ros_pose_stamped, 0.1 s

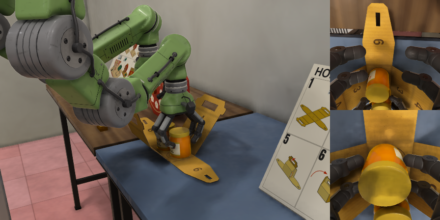R 403 -4 37, 0 0 -100, -100 9 0, 48, tips 18 -34 137, 18 30 135, -18 30 135, -18 -31 135. L 426 181 110, 0 0 -100, 100 -9 0, 47, tips 19 32 131, 18 -31 131, -18 -31 130, -18 31 130. Base. Camera -110 -845 439, 47 83 -29, 86 -51 -8
right_pose: {position: {x: 0.4029, y: -0.0041, z: 0.0374}, orientation: {x: 0.675, y: -0.738, z: -0.002, w: 0.001}}
right_gripper: {position: 0.0481}
right_thumb: {thumb_x: 0.0182, thumb_y: -0.0337, thumb_z: 0.1372}
right_index: {index_x: 0.0184, index_y: 0.0305, index_z: 0.1349}
right_middle: {middle_x: -0.0184, middle_y: 0.0303, middle_z: 0.1345}
right_ring: {ring_x: -0.0184, ring_y: -0.0307, ring_z: 0.1347}
left_pose: {position: {x: 0.4260, y: 0.1808, z: 0.1101}, orientation: {x: -0.739, y: -0.674, z: 0.001, w: 0.002}}
left_gripper: {position: 0.0468}
left_thumb: {thumb_x: 0.0187, thumb_y: 0.0317, thumb_z: 0.1310}
left_index: {index_x: 0.0184, index_y: -0.0311, index_z: 0.1308}
left_middle: {middle_x: -0.0184, middle_y: -0.0311, middle_z: 0.1305}
left_ring: {ring_x: -0.0184, ring_y: 0.0314, ring_z: 0.1304}
base: {forward: 0.0000, left: 0.0000, turn_left: 0.000}

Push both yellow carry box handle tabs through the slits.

right_pose: {position: {x: 0.4029, y: -0.0045, z: 0.0341}, orientation: {x: 0.674, y: -0.738, z: -0.001, w: 0.000}}
right_gripper: {position: 0.0370}
right_thumb: {thumb_x: 0.0182, thumb_y: -0.0257, thumb_z: 0.1304}
right_index: {index_x: 0.0184, index_y: 0.0296, index_z: 0.1322}
right_middle: {middle_x: -0.0184, middle_y: 0.0280, middle_z: 0.1313}
right_ring: {ring_x: -0.0184, ring_y: -0.0297, ring_z: 0.1319}
left_gripper: {position: 0.0470}
left_thumb: {thumb_x: 0.0187, thumb_y: 0.0317, thumb_z: 0.1313}
left_index: {index_x: 0.0184, index_y: -0.0314, index_z: 0.1309}
left_middle: {middle_x: -0.0184, middle_y: -0.0318, middle_z: 0.1307}
left_ring: {ring_x: -0.0184, ring_y: 0.0319, ring_z: 0.1312}
base: {forward: 0.0001, left: 0.0000, turn_left: 0.000}
